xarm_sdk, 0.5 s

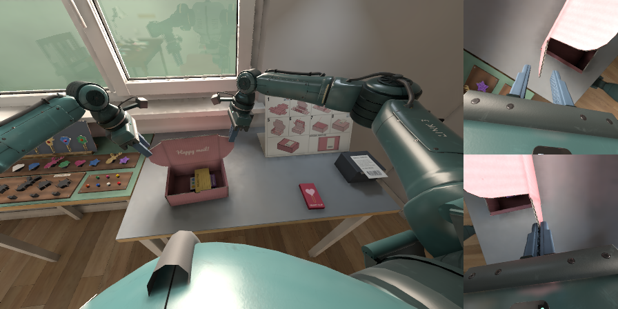R 561 -141 178, 4 25 -97, 100 -5 3, 2. L 564 151 191, 12 -25 -96, -97 -22 -7, 35. Base. Head -15 45. Camera 108 -21 559, 68 -18 -71, -26 -97 0
right.set_servo_cartesian([561.4, -141.4, 178.4, 178.1, -14.6, 87.5])
right.set_gripper_position(15)
left.set_servo_cartesian([564.3, 151.5, 190.8, -176.0, -15.8, -78.5])
left.set_gripper_position(273)
base.move(0.0, 0.0, 0.0)
head.move(-14.9, 44.9)

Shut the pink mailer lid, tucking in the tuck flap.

right.set_servo_cartesian([561.3, -141.3, 178.4, 178.1, -14.8, 87.6])
right.set_gripper_position(22)
left.set_servo_cartesian([565.9, 148.7, 179.0, -175.9, -15.8, -78.5])
left.set_gripper_position(138)
base.move(0.0, 0.1, 0.0)
